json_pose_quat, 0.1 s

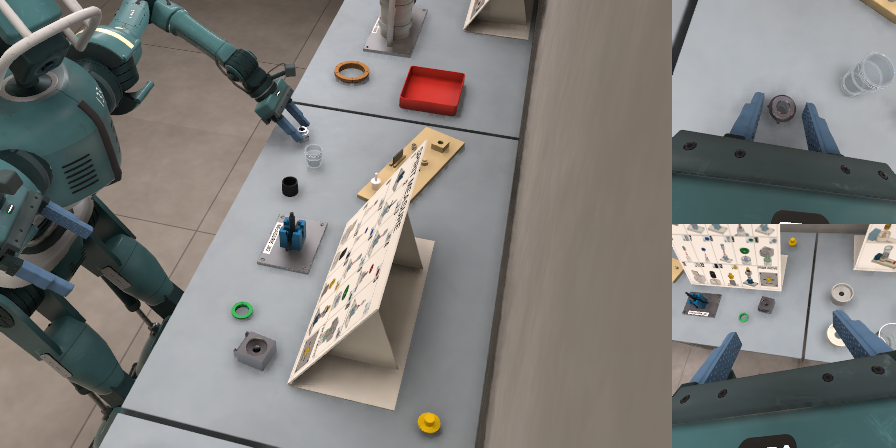R 286 -323 343, 72 17 -67, 29 -95 8, 110. L 384 445 30, 66 0 -75, -1 -100 -1, 47. Base. Camera 818 -903 1092, -18 69 -70, 97 25 1
{"right": {"position": [0.286, -0.323, 0.343], "rotation": [0.024, -0.901, -0.151, -0.406], "gripper": 0.110}, "left": {"position": [0.384, 0.445, 0.030], "rotation": [0.004, -0.936, 0.004, -0.351], "gripper": 0.047}, "base": [0.000, 0.000, 0.000]}

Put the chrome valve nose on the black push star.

{"right": {"position": [0.285, -0.323, 0.343]}, "left": {"position": [0.384, 0.445, 0.028]}}
